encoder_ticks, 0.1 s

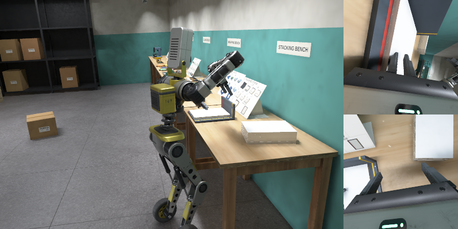R joints 133 20 -109 117 -83 85 -73, 402 -75 270, 46 -22 -86, -31 -95 8, 107. L joints 30 43 -11 59 107 -92 -16, 489 323 46, 18 -88 -44, -16 -47 87, 16. Torso joints 403. Base. Camera -758 -1537 700, 42 86 -30, 89 -45 -4
3557,2272,813,3378,1109,3011,1222,107,2386,2541,1925,2715,3261,1003,1865,16,403,0,0,2048

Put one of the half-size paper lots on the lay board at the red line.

3557,2272,813,3378,1110,3011,1221,107,2376,2547,1925,2739,3252,1019,1876,26,403,0,0,2048
